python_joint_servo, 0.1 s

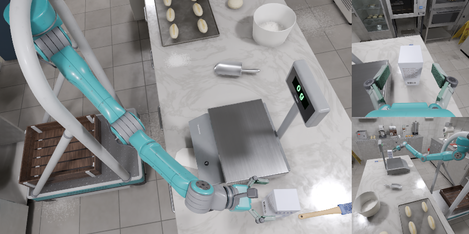R joints 55 60 52 49 -64 131, 963 -679 1095, 91 -13 -39, -14 -99 0, 96. Camera 737 -788 1930, -2 48 -88, 98 -15 -10
arm.servo_j([0.965, 1.054, 0.907, 0.851, -1.124, 2.292])
arm.gripper.move(0.096)

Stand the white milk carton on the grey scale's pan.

arm.servo_j([0.939, 1.113, 0.765, 0.844, -1.054, 2.249])
arm.gripper.move(0.086)
